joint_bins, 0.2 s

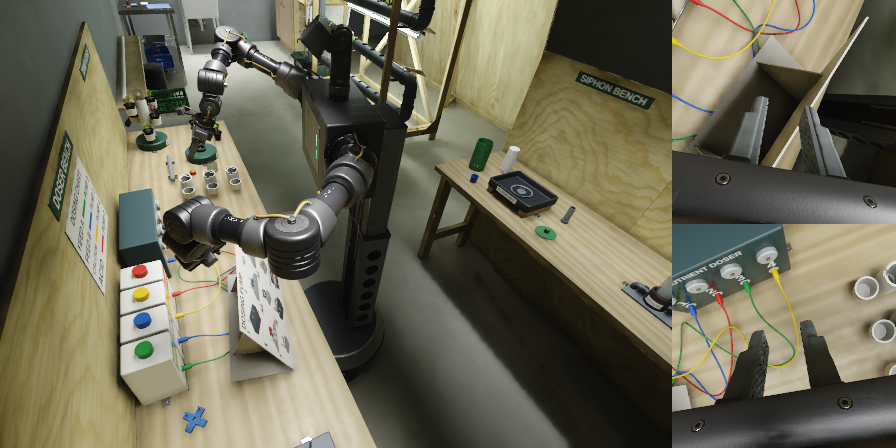R joints 114 39 -114 124 -69 -19 -7, 546 -259 357, 49 0 -87, 0 -100 0, 29. L joints 106 58 -109 105 -61 34 -98, 477 299 344, -11 -55 -82, -85 -37 37, 29. Torso joints 857. Base. Camera 355 1024 1071, -23 -72 -66, -97 26 6

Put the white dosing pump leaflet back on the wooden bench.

128 128 128 128 128 128 128 68 125 135 139 154 140 80 185 68 128 128 128 128
